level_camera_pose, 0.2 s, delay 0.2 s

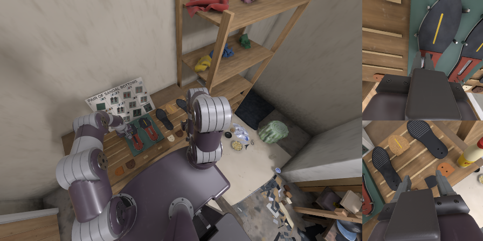R 47 804 458, -12 70 70, 99 5 13, 66. L -380 843 357, -1 100 0, 82 1 57, 11. Base. Camera 911, 1 86 51, 100 -1 0
R512701365488570570599505513066 L405711339499600500582501557011 B500500500

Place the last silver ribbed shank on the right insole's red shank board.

R537702366513554583599500485066 L405711339499600500583501556001
